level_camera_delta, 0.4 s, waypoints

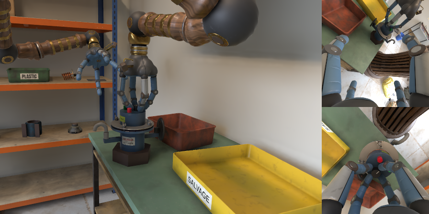R -76 198 892, 0 100 0, -42 0 91, 30, tips 0 -25 179, 25 0 179, 0 25 179, -25 0 179. L -268 134 1191, 35 64 -68, 30 -76 -57, 195, tips 0 110 179, 110 0 179, 0 -110 179, -110 0 179. Base. Camera 401, 1 22 98, 100 -4 0

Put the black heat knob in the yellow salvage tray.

R500500500500500500480t500507498i492500497m500491497r509500497 L500500500 B500500500
